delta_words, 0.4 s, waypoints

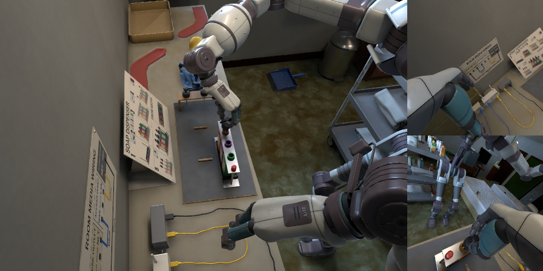R 86 828 690, 1 100 0, 73 0 -68, 14, tips 22 40 153, 34 74 154, 9 75 154. L 122 542 164, 0 100 0, 100 0 -2, 119, tips 21 13 152, 30 -130 154, 6 -130 154. Base. Camera 1054, 0 81 59, 100 0 0

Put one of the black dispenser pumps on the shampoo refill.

R down 28 tipaway 0 close 14t500510497i499496499m499494497 L right 0 tipaway 0 B500500500
